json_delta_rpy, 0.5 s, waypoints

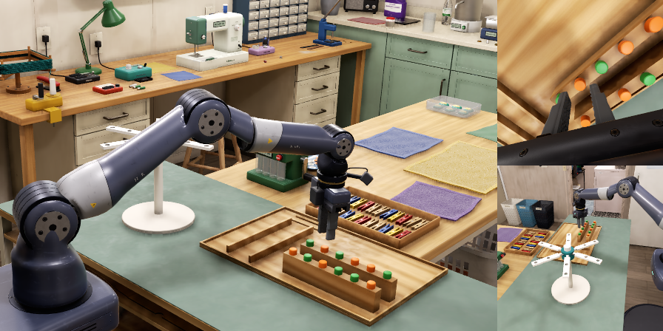R 657 -250 111, 0 1 -100, -43 -90 -1, 30. Base. Camera -689 -1161 869, 71 61 -35, 66 -75 4

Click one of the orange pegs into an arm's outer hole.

{"arm": {"position": {"x": -0.4, "y": 0.7, "z": -40.2}, "rotation": {"roll": -0.1, "pitch": -0.1, "yaw": 0.4}}, "base": {"forward": 0.0, "left": -0.1, "turn_left": 0.0}}
